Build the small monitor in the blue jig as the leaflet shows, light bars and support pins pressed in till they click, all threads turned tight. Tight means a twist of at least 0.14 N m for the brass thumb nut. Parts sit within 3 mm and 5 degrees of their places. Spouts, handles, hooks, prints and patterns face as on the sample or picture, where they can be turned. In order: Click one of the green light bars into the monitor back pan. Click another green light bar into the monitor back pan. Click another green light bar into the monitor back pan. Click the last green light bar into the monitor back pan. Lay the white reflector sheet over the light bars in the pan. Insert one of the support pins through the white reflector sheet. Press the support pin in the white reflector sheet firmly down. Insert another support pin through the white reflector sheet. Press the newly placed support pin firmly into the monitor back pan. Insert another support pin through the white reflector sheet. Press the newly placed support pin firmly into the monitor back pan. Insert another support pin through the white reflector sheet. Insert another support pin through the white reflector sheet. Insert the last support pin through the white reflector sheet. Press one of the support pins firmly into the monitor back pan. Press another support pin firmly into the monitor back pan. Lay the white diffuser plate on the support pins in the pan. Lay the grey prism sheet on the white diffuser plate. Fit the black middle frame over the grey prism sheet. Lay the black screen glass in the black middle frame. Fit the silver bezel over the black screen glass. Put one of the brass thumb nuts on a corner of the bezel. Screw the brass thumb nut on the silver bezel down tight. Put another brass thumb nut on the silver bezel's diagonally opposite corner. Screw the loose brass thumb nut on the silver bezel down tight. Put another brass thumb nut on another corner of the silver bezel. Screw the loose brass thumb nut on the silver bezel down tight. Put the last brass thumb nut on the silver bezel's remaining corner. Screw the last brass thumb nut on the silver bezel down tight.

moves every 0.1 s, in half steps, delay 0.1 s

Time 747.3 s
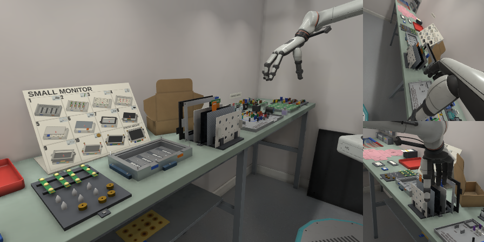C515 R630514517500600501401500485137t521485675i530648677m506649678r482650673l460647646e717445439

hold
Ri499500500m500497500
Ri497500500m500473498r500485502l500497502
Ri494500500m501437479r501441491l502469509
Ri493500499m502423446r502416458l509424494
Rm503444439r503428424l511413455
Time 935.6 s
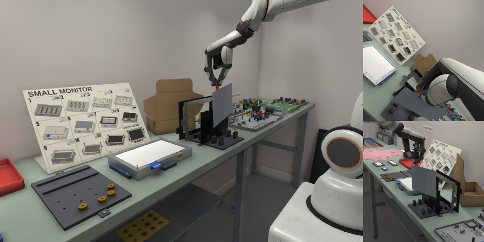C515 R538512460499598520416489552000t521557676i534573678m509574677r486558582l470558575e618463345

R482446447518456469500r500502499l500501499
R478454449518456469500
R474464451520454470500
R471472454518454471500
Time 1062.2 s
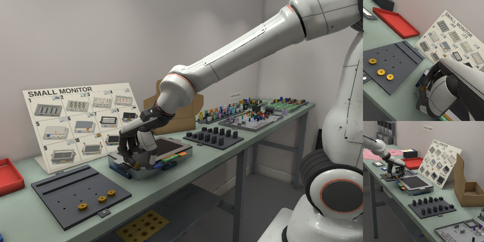C515 R468573396495600504418494557005t525548654i525584656m509564589r486561580l469560572e591473348

R502500501501548498500
R502500501501558498500
R501500498501568498500
R501498498501578498500t501505498i501494498
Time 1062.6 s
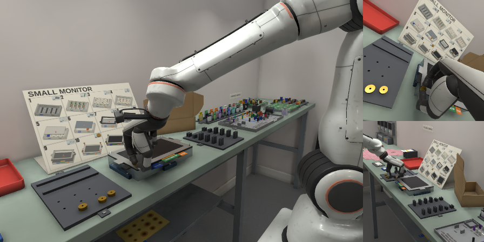C515 R468573396496600505447494585005t524548654i526583656m509564589r486561580l469560572e587473350

R501500498501588498500
R500500497500592497500
R500502497500596497500
R500502497500598497500
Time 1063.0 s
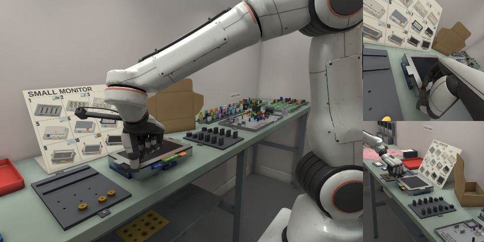C515 R468573396499600506512494599004t524548654i526582656m509564589r486561580l469560572e569474351

R500502497498598496500t502506498
R498504499497600498500
R498504499497600498500
R498504499497602498500
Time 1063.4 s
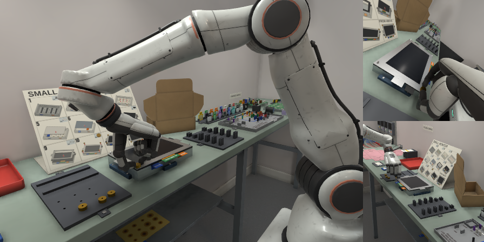C515 R468573395503600505576495565004t524549654i526583656m509564589r486561580l469560572e546481354

R498504499496602499500
R498504499496602499500
R497504500494600501500t502504499i501495498
R497504500496586502500t501502499i500498499
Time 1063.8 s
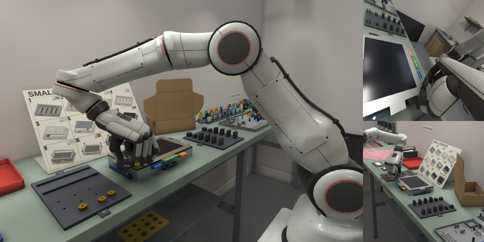C515 R468573395505600502600495493004t523549654i526583656m509564589r486561580l469560572e530492363

R500502500496570502500t500499500i499500500
R500502497494542501500i499501500
R501502498496516502500t500498500i500502500
Rt500497500i500502500
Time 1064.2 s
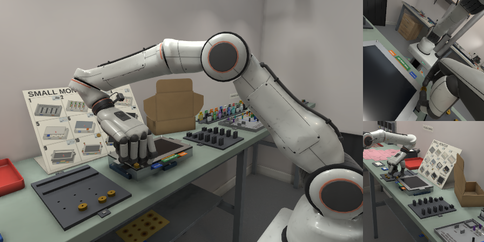C515 R467574395505600498588495452006t523548654i525585657m509564589r486561580l469560572e528495371

Rt501495500i500505500m500499502r500499501l500499501
R502498501499496502500t501495501m500499507r500496504l501498505
R503498500500474500500t501498501m500497511r500496506l500498504
R503498500500448500500m500498511r500498508l501498508
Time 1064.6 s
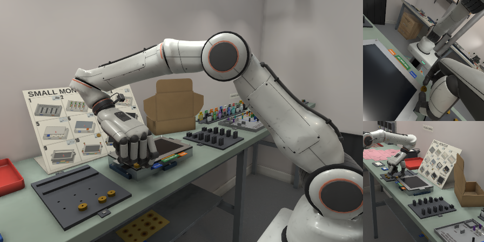C515 R467574395504600498589496455013t524542654i525590657m509563594r486558582l469558575e528495371

R502498497500422500500m499500508l500499505
R504498498500406500500m499501505r500500504l500500504
R506498499500400500500r500500503l500500502
R504498501501398498500m500500502r500500503l501500502
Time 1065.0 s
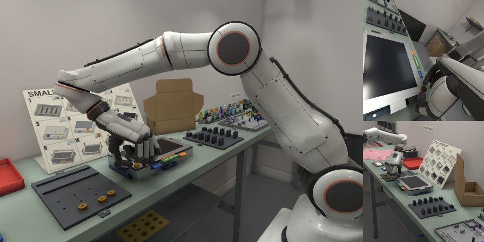C515 R467574395504600500599496514013t524543655i525591657m509562604r486557589l469557581e530492363

R503496502503398500500i500499499r500500503l501500502
R502496507502398501500i500497499r500500503l501500502
R498496513502398501500l501499501
R491496518502398501500i501495498l500499501
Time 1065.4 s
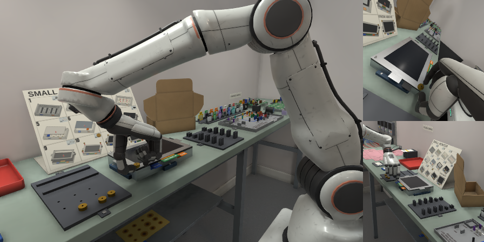C515 R470574393504600503563495578014t524543655i524593657m509562605r486557593l470557584e546481354

R482496521500396503500l500499501
R497504508498398499500i500499500
R503496502499402502500
R504496501499410502500
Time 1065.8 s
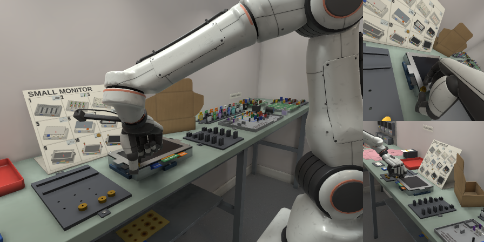C515 R468574396500600505491495599012t524543655i525589656m509562605r486557594l469555585e568474352

R502498501500416503500
R503498500499426504500
R504498501498434503500i500501500
R503498502500446503500
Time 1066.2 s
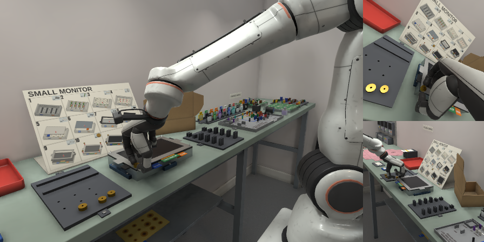C515 R468574396498600505441495580012t524543655i525590656m509562605r486557594l469555585e586473350

R500498503500456503500
R500498503499462502500
R502498504498466503500
R502498504498470503500
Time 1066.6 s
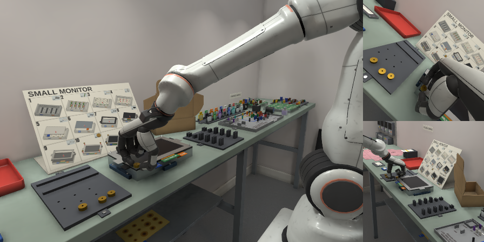C515 R468574396496600504414495551012t524543655i525591656m509562605r486557594l469555585e591473348

R500496503499472502500
R499498502499470502500
R499498502499468502500
R500498503499468502500
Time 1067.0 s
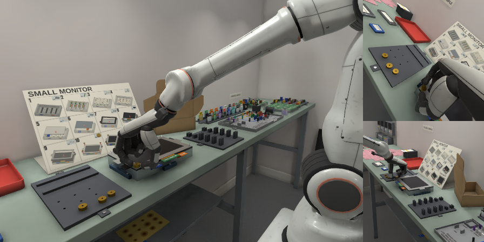C515 R467574396495600503405494529012t524543655i525591656m509562605r486557594l469555585e590473347

R502498501499466502500
R502500501498462499500
R499500502498456499500
R500500500497448500500
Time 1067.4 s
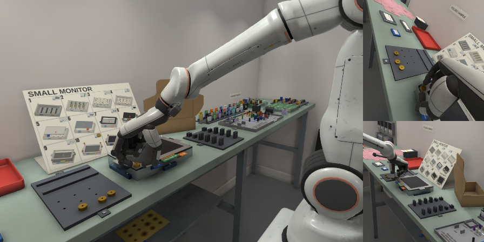C515 R467574396495600502400495502012t524543655i525591656m509562605r486557594l469555585e586473349

R500498500499442502500
R499498502499432502500
R499500502498424499500t500503500i500497500
R502502501497426498500t500505500i500495500
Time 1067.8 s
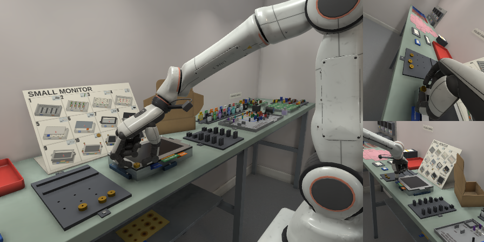C515 R467573396494600500411494456012t524543655i525591656m509562605r486557594l469555585e576473356

R502502501497436498500
R502500501497462498500t500503500i501495500
R503500500t500502500i501495500
R504500498500498497500t500502500i500499500
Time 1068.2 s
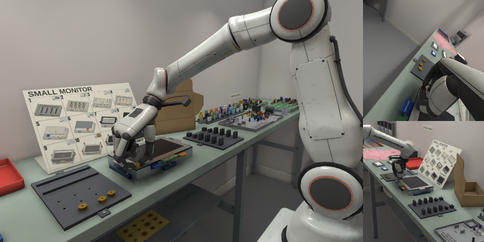C515 R466574396495600497433494426005t525548655i525586657m509562605r486557594l469555585e564476366

Rt500498500i500499500
Rt500500499i500497498m500500499r500500499l501500499
R503500500500504500500t501503498i501494497m500500496r500500496l501501496
R504498501500528500500t501505498i501493497m500500495
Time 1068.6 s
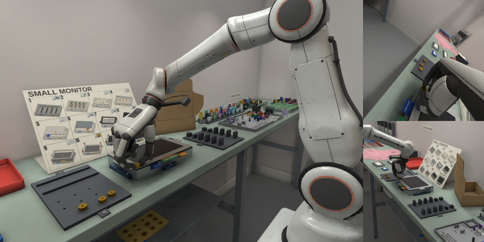C515 R466574396496600497433495426005t524548654i525585657m509562604r486557593l470555584e564476366

R503498502500556500500m500500495r500500496l501501496
R506498502502572501500t501505498m500500496r500500496l501501496
R506498502502578501500m500500496r500500496
R505496504503572502500m500500496r500501496l500501497
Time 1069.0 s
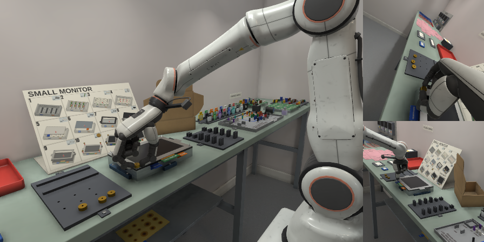C515 R467574396496600498408496460003t524548654i526584656m509562598r486557588l470557579e572474359

R504496505503560502500m500500496r500501496l500501497
R505498504503552502500m500500496r500501496l500501497
R504498501502546501500m500500496r499501496l500501497
R504498501502542501500m500501496r499501497l500501497
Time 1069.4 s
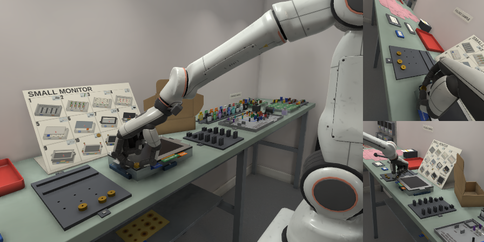C515 R467574396495600501400495504003t524549654i526584656m509562593r486558583l470558575e584473350

R504498501502538501500
R503498500502534501500m500502498r500502498
R503498500502532501500
R502498501502530501500t502504499r500502499
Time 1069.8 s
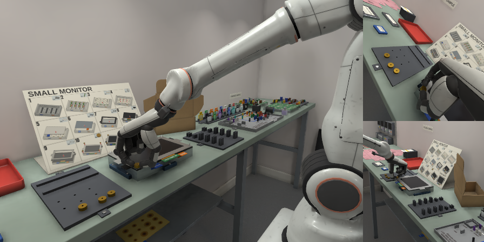C515 R467574396495600502405495531005t523548654i526584656m509564590r486559580l469559573e589473348

R502498501502530501500
R503500500500532500500t502505499
R503500500500534500500
R503500500501536498500
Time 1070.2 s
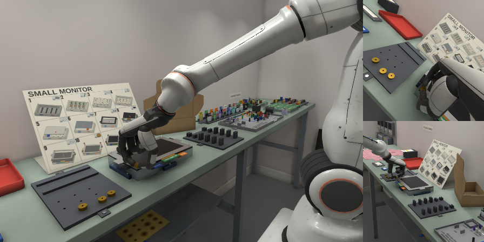C515 R467573396495600503415494553004t524549654i526584656m509564589r486561580l469559572e591473348

R503500500501540498500
R503500500501550498500
R503500500501558498500
R503500500501568498500
